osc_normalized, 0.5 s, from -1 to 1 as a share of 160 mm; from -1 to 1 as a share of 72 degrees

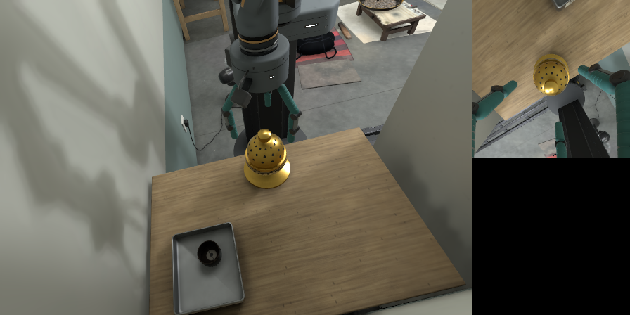R 474 -91 173, 1 0 -100, 21 -98 0, 128. Base. Camera 857 -139 597, -59 -5 -81, 11 98 -14

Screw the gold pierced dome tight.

[-0.262, 0.054, 0.340, 0.000, 0.000, 0.000, -1.00, 0.000, 0.000, 0.000]
